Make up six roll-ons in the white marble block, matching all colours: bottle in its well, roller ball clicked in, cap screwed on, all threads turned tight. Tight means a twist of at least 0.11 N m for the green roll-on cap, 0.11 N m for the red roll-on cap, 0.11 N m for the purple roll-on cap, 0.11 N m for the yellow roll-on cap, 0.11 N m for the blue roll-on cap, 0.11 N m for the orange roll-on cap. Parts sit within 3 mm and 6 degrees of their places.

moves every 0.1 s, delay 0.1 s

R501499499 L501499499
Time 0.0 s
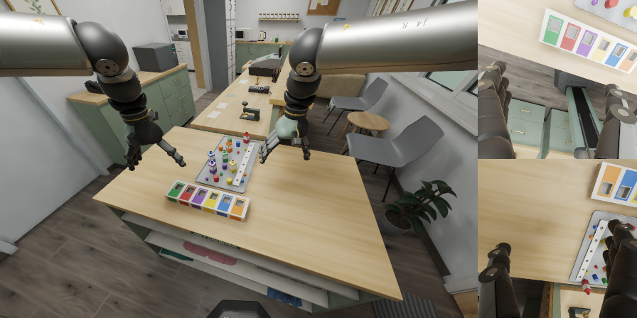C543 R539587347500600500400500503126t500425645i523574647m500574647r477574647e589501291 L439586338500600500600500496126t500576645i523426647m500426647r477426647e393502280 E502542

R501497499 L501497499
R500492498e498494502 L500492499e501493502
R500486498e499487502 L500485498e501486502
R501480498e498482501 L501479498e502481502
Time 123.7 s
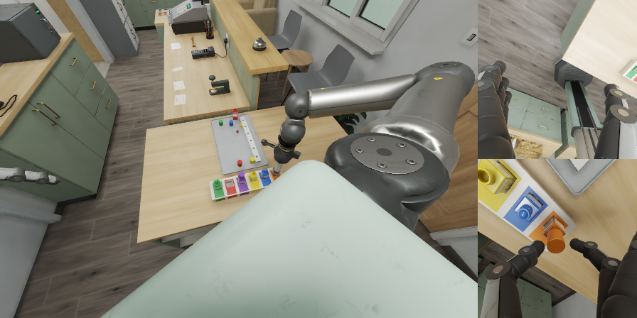C557 R546650338504600507542492590034t500473645i523601631m500525646r477603629e611551327 L382580275500600500579500561126t500576645i523426647m500426647r477426647e384495201 E462557

hold
R499500498t500501500i500502498m500499500
R498501498t500504500m500495500
hold
Rt500504500i500502498m500495500
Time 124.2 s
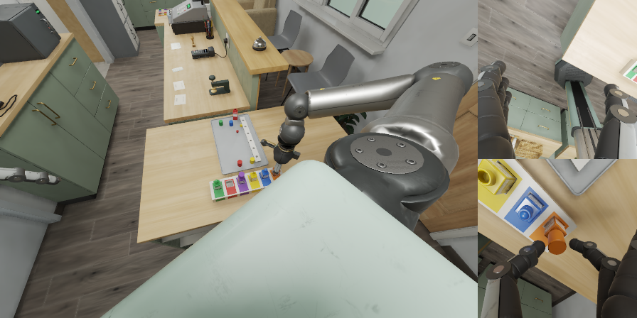C557 R546650338504600507542492590030t500475645i523601631m500523646r477603629e611552328 L382580275500600500579500561126t500576645i523426647m500426647r477426647e384495201 E462557

Rt500504500m500495500
R500499499500501500500t500504500m500495500
R500500499500510500500t500504500m500495500
R500500499501522500500t500502500m500496499
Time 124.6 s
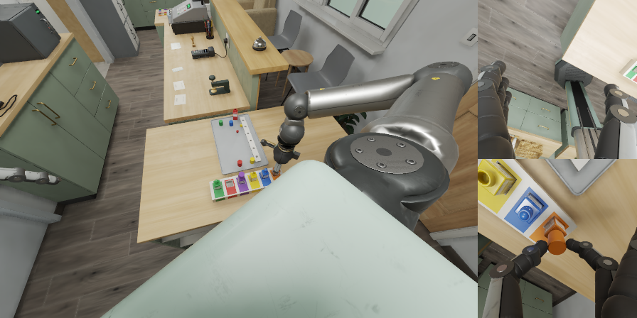C557 R546650338504600507545492589023t500478645i523600631m500519647r477603629e611552328 L382580275500600500579500561126t500576645i523426647m500426647r477426647e384495201 E462557

R500500499501537500500t500508498i500500499m500487495r500498502
R499500499500549500500t500514495i500497503m500478490r500494505
R500500500500553500500t500516493i500494505m500475488r500493506
R500500500500553499500t500517493i500494505m500475488r500493506
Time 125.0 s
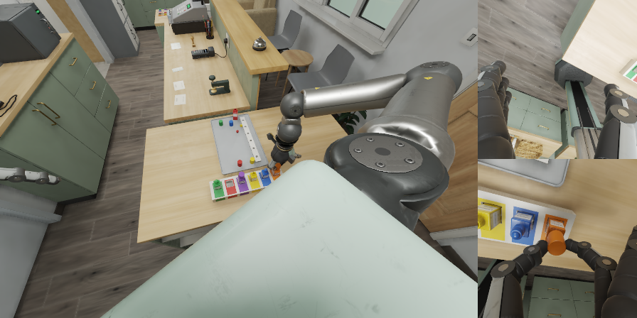C557 R545651338507600503588492547019t500480645i523597634m500516646r477599632e608553330 L382580275500600500579500561126t500576645i523426647m500426647r477426647e384495201 E462557

R500499499500554499500i500494505m500475489r500494505
R500499499501555500500i500495504r500493505
R500499499501554500500i500496503
R501499500500555499500
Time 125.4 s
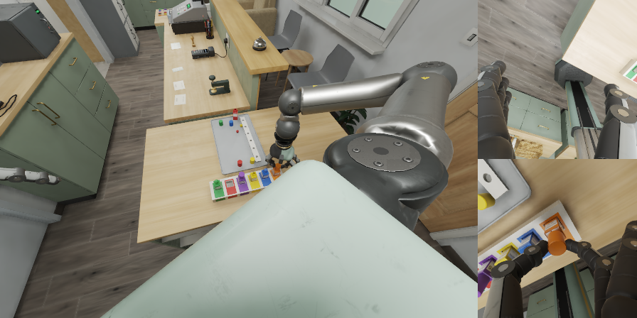C557 R545651338508600497594492468018t500481644i523591639m500516646r477592638e607553331 L382580275500600500579500561126t500576645i523426647m500426647r477426647e384495201 E462557

R501500500500554499500r500496502
R500499499500553500500
R500499499501554500500r500496502
R501500499501555500500r500495503
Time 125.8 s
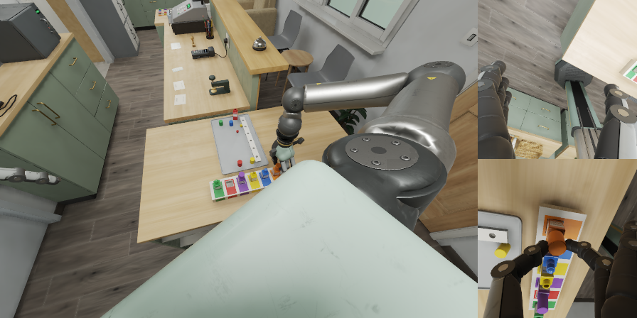C557 R545651338503600492541491409018t500481644i523589640m500516646r477587641e609552329 L382580275500600500579500561126t500576645i523426647m500426647r477426647e384495201 E462557

R501499499500555500500i500499500r500494503
R501499499500554500500
R500500499500554500500
R500499499500554500500i500496502r500497501e507499491 Le500500501
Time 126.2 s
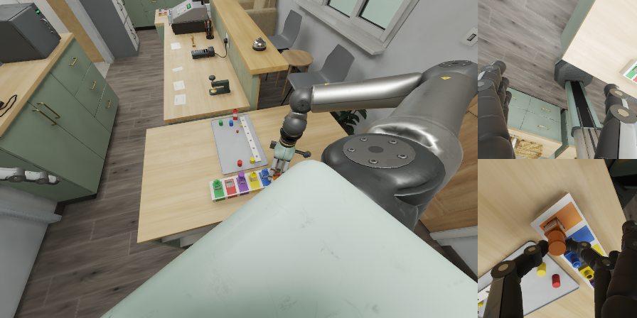C557 R545651338496600492460492409018t500481644i523588640m500516646r477581644e613550325 L382580275500600500579500561126t500576645i523426647m500426647r477426647e384495201 E462557

R501499498500554499500i500494503r500497501
R500499498500554500500
R501500498500554500500i500495503
R500499498500554500500i500495502
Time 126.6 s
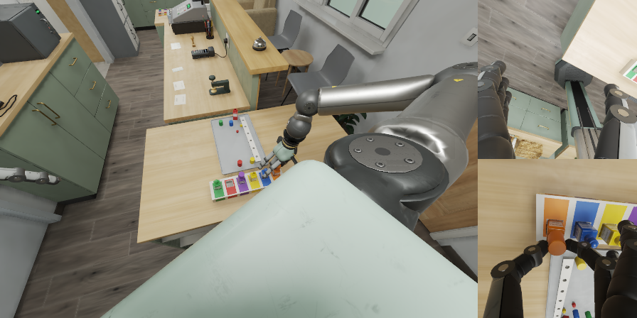C557 R545651338492600497406491468018t500481644i523583643m500516646r477578645e616549321 L382580275500600500579500561126t500576645i523426647m500426647r477426647e384495201 E462557

R500499498500554499500
R500500499500554499500
R500500499500554500500
R500499498501554500500
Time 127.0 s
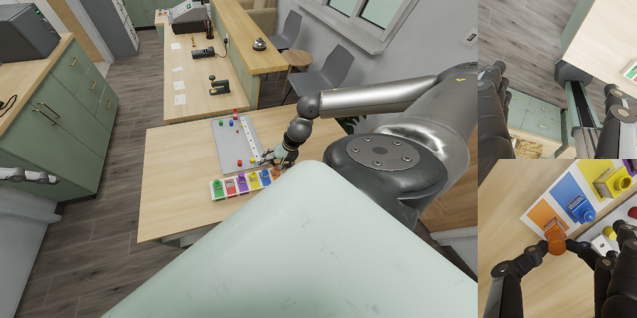C557 R546651338493600504412492547018t500481644i523578645m500516646r477578645e617548321 L382580275500600500579500561126t500576645i523426647m500426647r477426647e384495201 E462557

R500499498501554500500
R500500498500552500500
R500499498500542500500
R499499499500530500500
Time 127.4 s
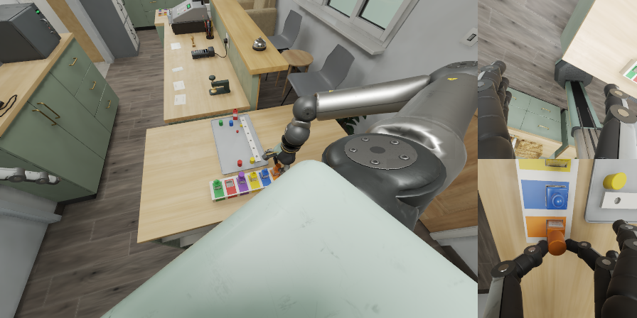C557 R545651338497600508472492596018t500481644i523578645m500516646r477578645e615549323 L382580275500600500579500561126t500576645i523426647m500426647r477426647e384495201 E462557

R500499499500516500500
hold
hold
Rt500512495m500481492
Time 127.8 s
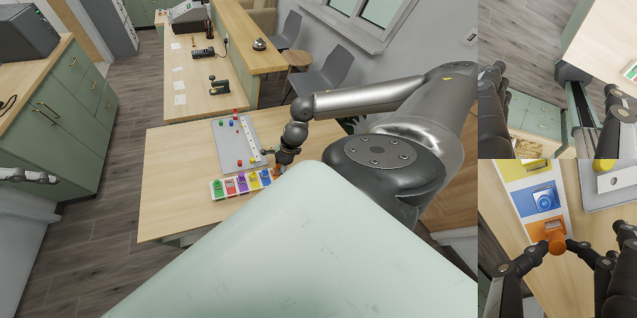C557 R546651338499600508492492599018t500481644i523578645m500516646r477578645e614550324 L382580275500600500579500561126t500576645i523426647m500426647r477426647e384495201 E462557

R500498499t500504499m500493498
Rt500499500m500501500
R500498499500499500500
R500498498500495500500t500499500
R500498498500488500500m500500499
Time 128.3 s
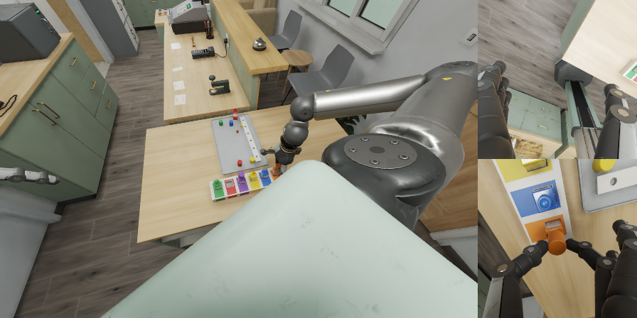C557 R545651338499600508491492599022t500479645i523578645m500518647r477578645e614550324 L382580275500600500579500561126t500576645i523426647m500426647r477426647e384495201 E462557

R500498499500474500500t500497500m500502500
R501499499500462500500t500494500i500508496m500507500r500508496e505500493 Le500500501
R501499499500454500500t500493500i500514492m500507500r500516491
R500499500500448501500t500496500i500514492m500505500r500517491
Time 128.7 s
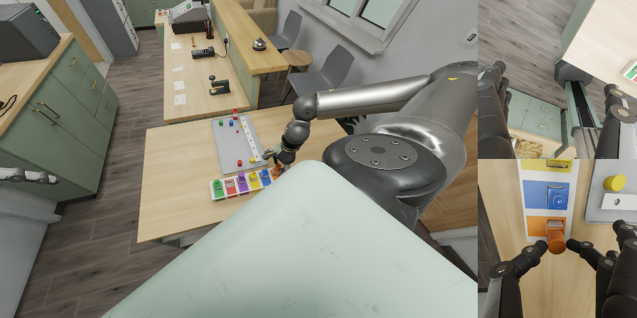C557 R546651338496600507455492589026t500476645i523579644m500521646r477579645e615549322 L382580275500600500579500561126t500576645i523426647m500426647r477426647e384495201 E462557

R501500499500445500500t500499500i500513491m500502500r500516490
R501499499500445500500i500510493r500511492
R500499499500445500500i500508494r500507494
R499499500500444501500
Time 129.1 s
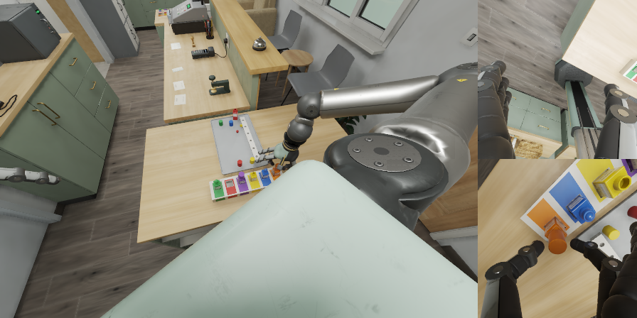C557 R546651338492600502405492529035t500473645i523595635m500525646r477598633e617548320 L382580275500600500579500561126t500576645i523426647m500426647r477426647e384495201 E462557

R500500499500446501500i500504497r500502498
R500499499500445500500i500503497r500503497
R500499499500445500500i500503498
R500499500500446500500
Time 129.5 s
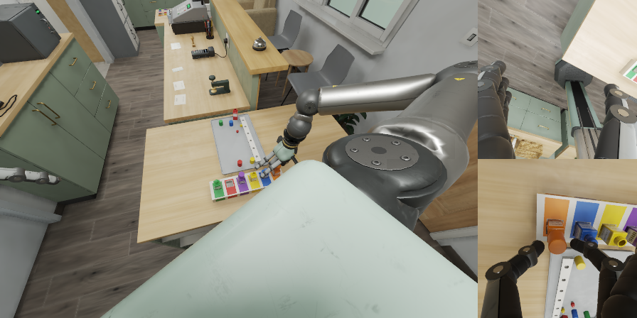C557 R545651338493600495415491448035t500473645i523601630m500525646r477600632e615549322 L382580275500600500579500561126t500576645i523426647m500426647r477426647e384495201 E462557

R500499499500445500500r500504496
R499499499500445500500
R499500499500445500500
R500499499500445500500
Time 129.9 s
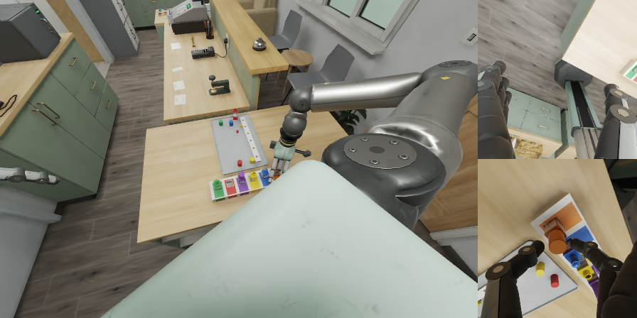C557 R545651338498600491482491402035t500473645i523603629m500525646r477600631e612551326 L382580275500600500579500561126t500576645i523426647m500426647r477426647e384495201 E462557

R500499498500446501500
R499499498500446501500
R500499498500445500500
R500499498500444500500
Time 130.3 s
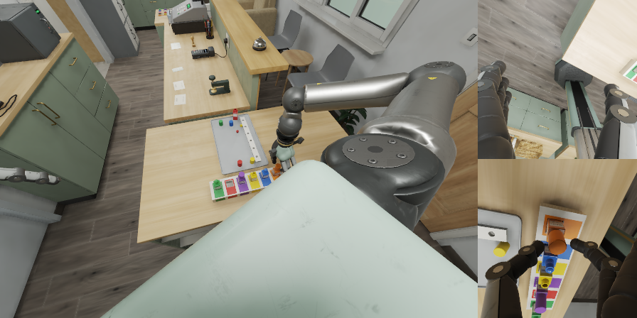C557 R545651338505600493560492421035t500473645i523603629m500525646r477600631e609553329 L382580275500600500579500561126t500576645i523426647m500426647r477426647e384495201 E462557

R499500499500445500500
R499499499500445501500
R501499498500445501500
R501499498500446500500
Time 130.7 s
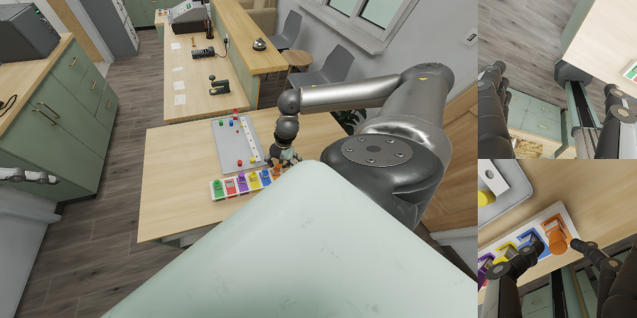C557 R545651338508600499599492493035t500473645i523603629m500525646r477600631e607554331 L382580275500600500579500561126t500576645i523426647m500426647r477426647e384495201 E462557

R500499498500446500500
R500499498500447501500
R501499498500457501500
R501499499500469500500
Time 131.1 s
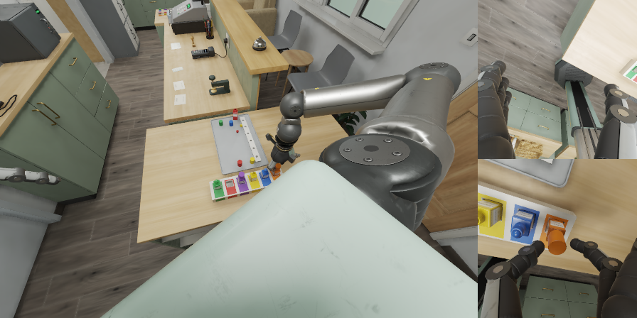C557 R545651338506600505573492568035t500473645i523603629m500525646r477600631e609553329 L382580275500600500579500561126t500576645i523426647m500426647r477426647e384495201 E462557

R500499499500484500500
hold
R500500499
hold
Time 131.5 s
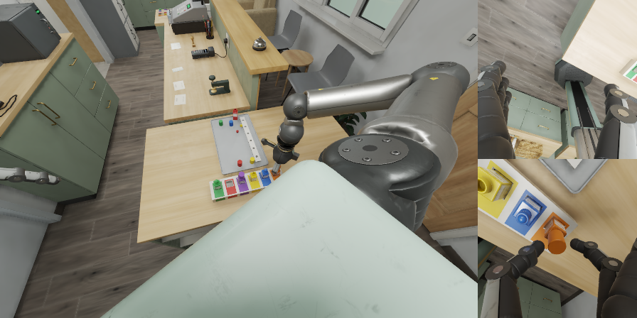C557 R545651338504600507551492586035t500473645i523603629m500525646r477600631e610552328 L382580275500600500579500561126t500576645i523426647m500426647r477426647e384495201 E462557

Rt500501500m500499500r500503498
R500500498t500505500m500495500
R500500497
R500500498m500495500
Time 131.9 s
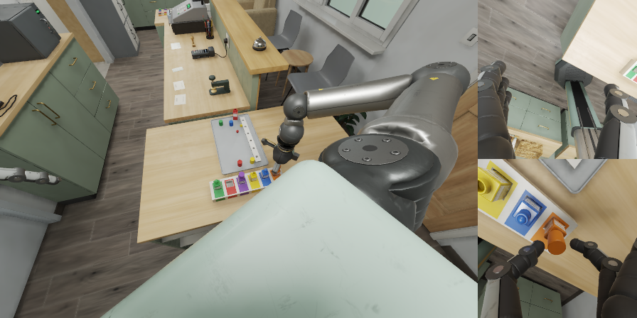C557 R545651338504600507551492586033t500474645i523603629m500524646r477601630e610552328 L382580275500600500579500561126t500576645i523426647m500426647r477426647e384495201 E462557

Rt500504500m500495500
Rt500504500m500495500
R500499499501501500500t500504500m500495500
R500499499501510500500t500499500m500499500
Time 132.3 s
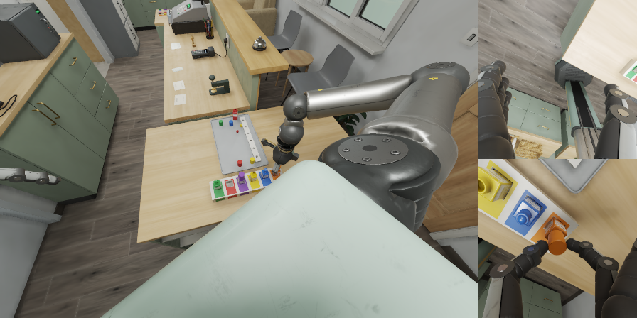C557 R545651337504600507551492586022t500479645i523603629m500519647r477603629e610552328 L382580275500600500579500561126t500576645i523426647m500426647r477426647e384495201 E462557

R500500498500522500500t500506498i500499501m500490496r500498502
R500501499500537500500t500512496i500496504m500481492r500494505
R500500500500549500500t500517493i500492506m500474488
R500500500500553500500i500492506m500476489r500494505
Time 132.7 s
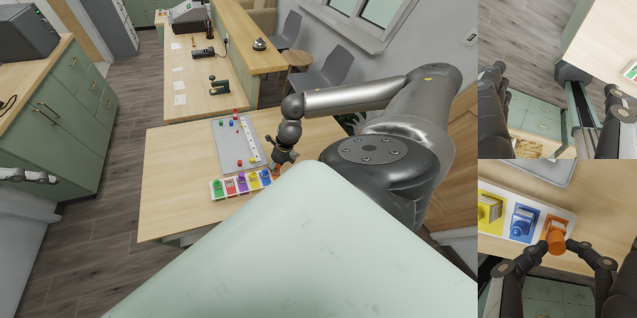C557 R545651338507600505582492557020t500480645i523601631m500517646r477600632e609553330 L382580275500600500579500561126t500576645i523426647m500426647r477426647e384495201 E462557

R500500499500554499500t500517493i500494505m500475489r500494505
R500499499501555499500t500516494i500493505r500494505
R500499499501554500500i500493504r500493505
R500500500500555500500i500493504
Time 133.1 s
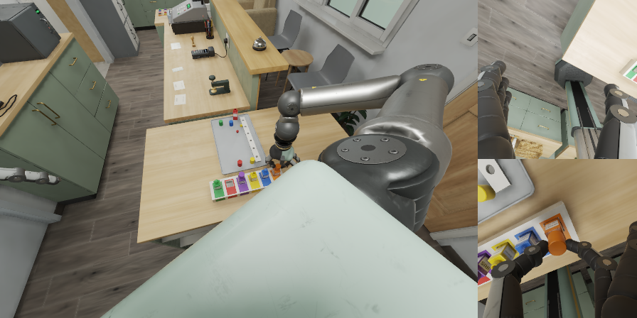C557 R545652337508600498597492478019t500481644i523592638m500517646r477593637e607555331 L382580275500600500579500561126t500576645i523426647m500426647r477426647e384495201 E462557

R501500500500554500500i500493504
R501499499501555499500i500493504r500497502
R501499499500554499500i500493504r500496502
R500500500500554500500
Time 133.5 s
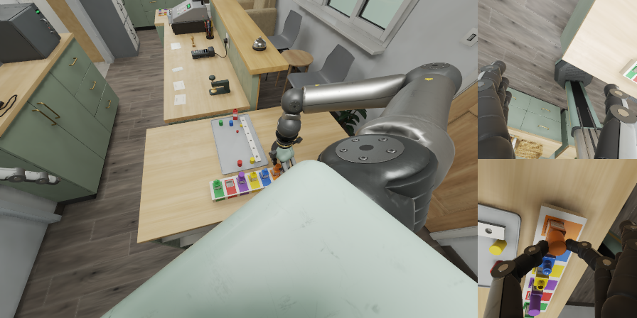C557 R545652338504600493549492413019t500481644i523584642m500517646r477588640e609553330 L382580275500600500579500561126t500576645i523426647m500426647r477426647e384495201 E462557

R501499499501554500500i500496502
R501499499501554500500r500496502
R501500499500554500500
R501499499500548500500i500498501r500496502
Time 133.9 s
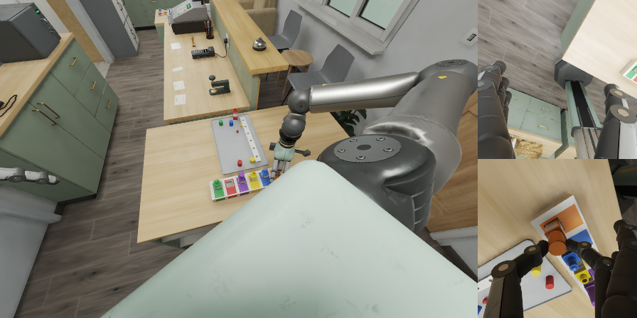C557 R545652338497600492470492405019t500481644i523579645m500517646r477584642e612550326 L382580275500600500579500561126t500576645i523426647m500426647r477426647e384495201 E462557

R501499498500540500500
R500500498500533500500i500499500r500497501
R500499499500528500500
R501499499500525500500r500497501e503501496 Le500500501
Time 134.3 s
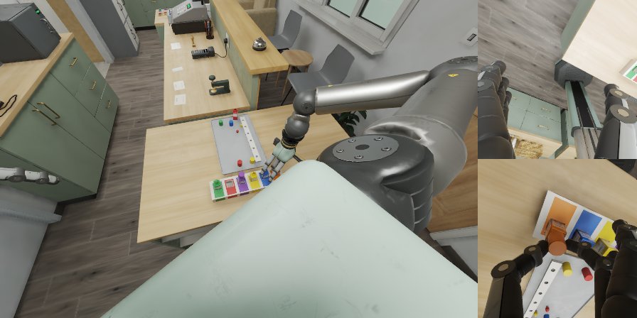C557 R545652338493600495423492437019t500481644i523578645m500517646r477580644e614547324 L382580275500600500579500561126t500576645i523426647m500426647r477426647e384495201 E462557

R501500498500525500500
R500499498501525500500
R501499498500524500500
R500499499500525500500
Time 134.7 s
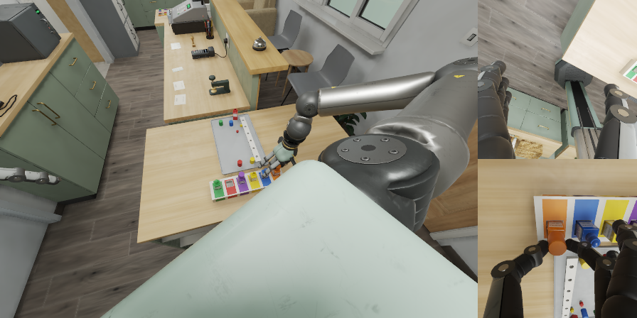C557 R546652338492600498405492471019t500481644i523578645m500517646r477578645e615547322 L382580275500600500579500561126t500576645i523426647m500426647r477426647e384495201 E462557

R500499498500525500500
R500500498500525500500
R500499498500525500500
R500499498500524499500
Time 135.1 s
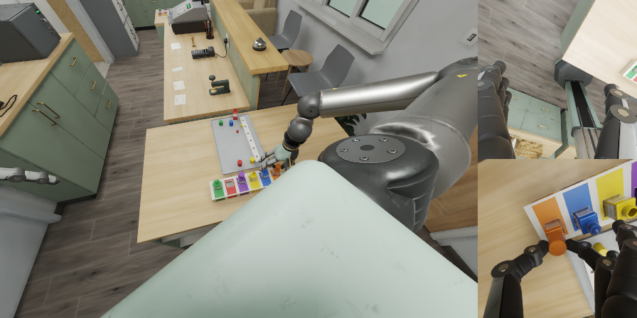C557 R546652338491600501401491509019t500481644i523578645m500517646r477578645e616546321 L382580275500600500579500561126t500576645i523426647m500426647r477426647e384495201 E462557

R500500499500524499500
R500499499501525500500
R500499498501525500500
R500499497500518500500
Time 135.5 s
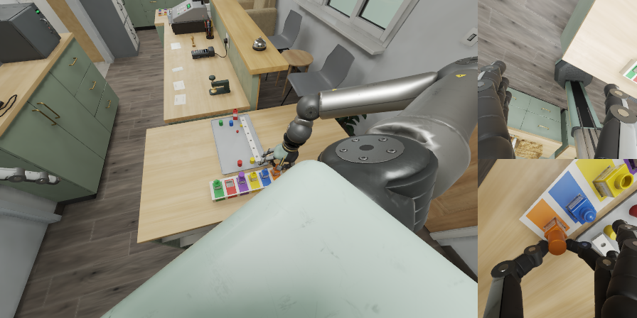C557 R546652338493600504411492544019t500481644i523578645m500517646r477578645e616546321 L382580275500600500579500561126t500576645i523426647m500426647r477426647e384495201 E462557

R500499498500512500500
R501500498500509500500
R500499499500499500500
hold
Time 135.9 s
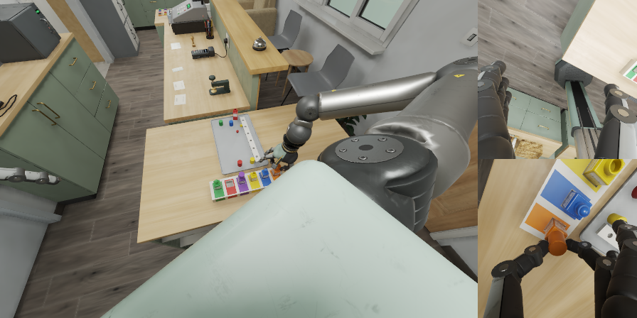C557 R546652337493600505419492558018t500481644i523578645m500517646r477578645e616547322 L382580275500600500579500561126t500576645i523426647m500426647r477426647e384495201 E462557

hold
hold
hold
R500499499500504500500
R500499499500508500500
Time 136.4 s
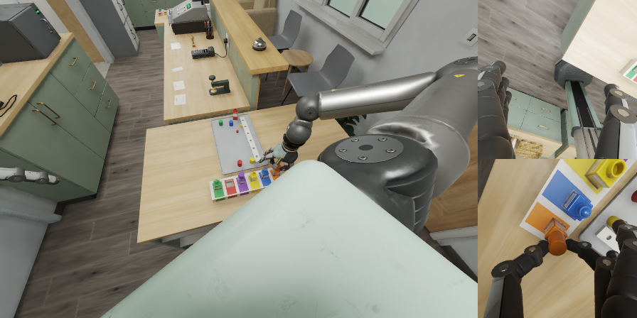C557 R545652337493600505418492556018t500481644i523578645m500517646r477578645e615547322 L382580275500600500579500561126t500576645i523426647m500426647r477426647e384495201 E462557

R500499498500508500500
R500499498501507500500
hold
R500499499500502500500
